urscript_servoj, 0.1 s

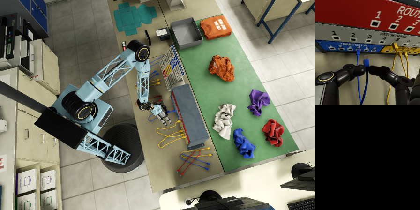R joints 15 81 -17 124 20 -57 110, 449 -389 125, 33 -63 -70, -77 -61 19, 6, tips 0 -17 159, 30 127 155, 0 12 162, -30 121 161. Torso joints 864. Camera -26 -639 1659, 30 22 -93, 48 -88 -5
servoj([0.2544, 1.4191, -0.2977, 2.1560, 0.3404, -0.9999, 1.9141])
rq_move(245)
set_thumb([0.000, -0.017, 0.159])
set_index([0.030, 0.127, 0.155])
set_middle([0.000, 0.012, 0.162])
set_ring([-0.030, 0.121, 0.161])
set_torso([0.864])

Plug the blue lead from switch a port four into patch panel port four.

servoj([0.3211, 1.4279, -0.3323, 2.1926, 0.2701, -1.0501, 1.9490])
rq_move(255)
set_thumb([0.000, -0.005, 0.151])
set_index([0.030, 0.126, 0.156])
set_middle([0.000, -0.007, 0.149])
set_ring([-0.030, 0.125, 0.156])
set_torso([0.866])
